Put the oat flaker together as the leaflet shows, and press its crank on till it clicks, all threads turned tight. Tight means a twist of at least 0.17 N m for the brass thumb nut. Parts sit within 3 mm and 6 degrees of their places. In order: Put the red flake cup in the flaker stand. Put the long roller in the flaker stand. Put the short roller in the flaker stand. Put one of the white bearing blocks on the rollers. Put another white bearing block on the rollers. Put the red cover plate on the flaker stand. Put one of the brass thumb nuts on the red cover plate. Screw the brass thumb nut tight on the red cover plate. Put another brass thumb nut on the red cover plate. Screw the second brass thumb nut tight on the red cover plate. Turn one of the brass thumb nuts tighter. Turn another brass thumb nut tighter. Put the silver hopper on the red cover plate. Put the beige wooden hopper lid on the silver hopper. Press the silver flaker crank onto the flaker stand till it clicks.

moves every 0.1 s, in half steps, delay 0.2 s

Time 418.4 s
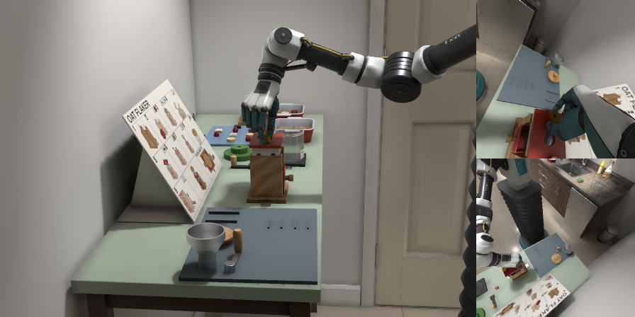C519 R515611617500600500459500409011t516529625i515566626m506543574r490540566l479540559e598576614

R504496501503542500500t500515495i502486495m500500497r500500497l500500497
R507496501503580500500t500519494i502484495
R506494500500596500500t501517494i502484494m500500497r500500497l501500497
R504494498499600502500t502516495i503483494m500500497r500500497
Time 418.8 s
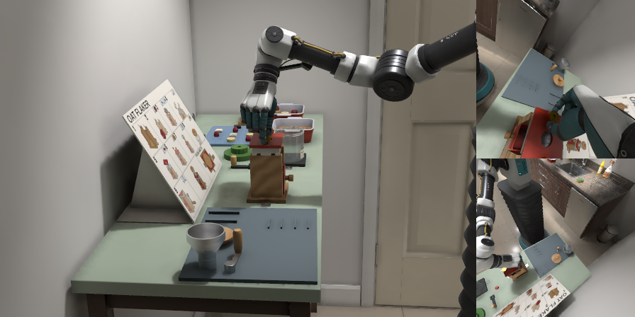C519 R514611617500600501458501409008t515530624i515563626m506544572r490540564l479540557e593574611

R503494497499600502500m500500497r500500497l501501498
R503494497502598501500t504515496m500500497r500500497l500500498
R503494497502600501500
R503494497502606501500m500500497r500501497l500500498
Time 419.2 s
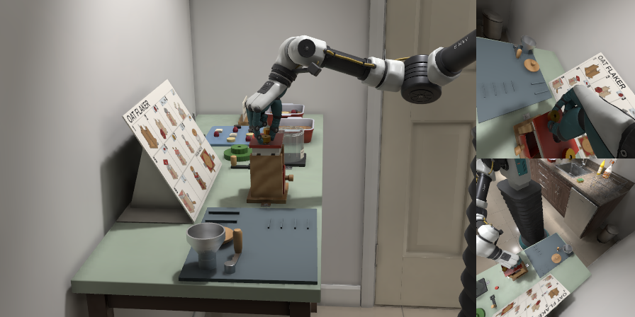C519 R515611616501600500411501454008t514531624i516564626m507544568r490540561l479540554e611579621

R503494497502610501500
R503494497502612501500m500500497l500501498
R503494497502612501500m500501498r499501499
R503494497502614501500
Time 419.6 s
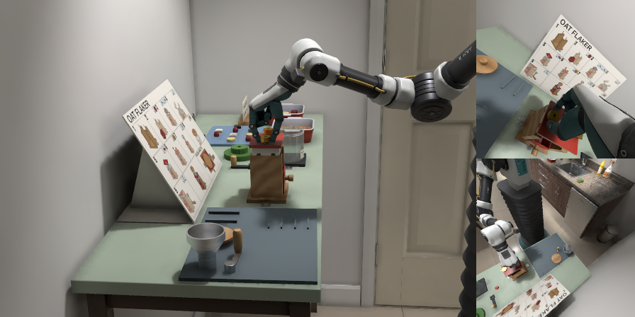C519 R515611617501600500403501523008t515531624i516564626m507544565r491541557l479540552e615589614

R503494497501616498500
R503494497501614498500t502515495m500500499r500502499l500501500
R503494497501612498500
R503494497503614500500
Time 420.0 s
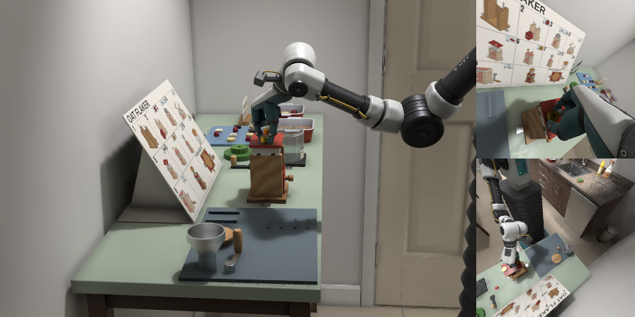C519 R515611617500600499446501584008t516531624i516564626m507545563r490541557l478541551e603597592

R503492497503594500500t501509497i501490497
R503492497503554500500t500501500i500499500r500499500
R503494497501498498500t500498500i500502500m500500501
R504494498500444500500t500496500i500504500
